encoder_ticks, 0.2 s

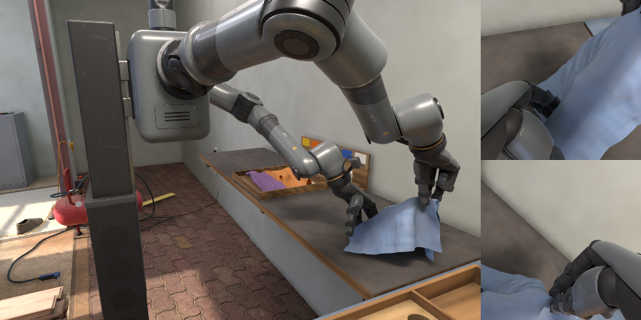R joints 41 99 -68 116 59 -29 45, 549 -394 960, -1 0 -100, 99 11 -1, 0, tips 15 40 125, 24 54 125, 6 53 126, -14 43 56. L joints 69 -2 -94 68 43 -48 122, 479 -294 839, -25 -50 -83, -94 -7 33, 95, tips 17 9 123, 29 -102 125, 6 -102 124, -13 -40 66. Torso joints 711. Base. Camera -77 -822 1218, 36 90 -25, 93 -38 -1
2516,3171,1278,3370,2718,1717,2556,0,15,40,125,24,54,125,6,53,126,-14,43,56,2833,2028,973,2820,2536,1500,3435,95,17,9,123,29,-102,125,6,-102,124,-13,-40,66,711,0,0,2048

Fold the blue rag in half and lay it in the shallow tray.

2516,3171,1278,3371,2718,1717,2556,0,19,66,115,23,42,121,6,41,120,-13,43,56,2834,2030,978,2821,2544,1503,3426,82,17,1,124,28,-98,125,6,-97,124,-13,-41,66,711,0,0,2048
